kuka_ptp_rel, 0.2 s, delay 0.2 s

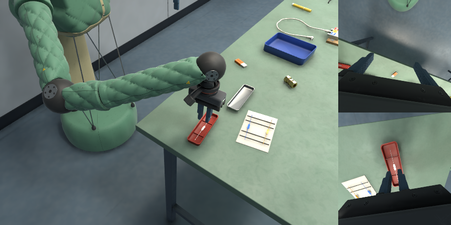R joints 60 38 -45 80 61 -109 -58, 915 -364 69, -1 0 -100, -100 7 1, 18. L joints 98 33 -82 116 101 -98 84, 641 20 268, 0 0 -100, 0 100 0, 110. Torso joints 588. Camera 1123 -989 751, -34 61 -71, 88 47 -1

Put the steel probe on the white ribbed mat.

R: PTP_REL {A1 0.42, A2 0.30, A3 -0.88, A4 0.03, A5 0.62, A6 0.45, A7 0.29}
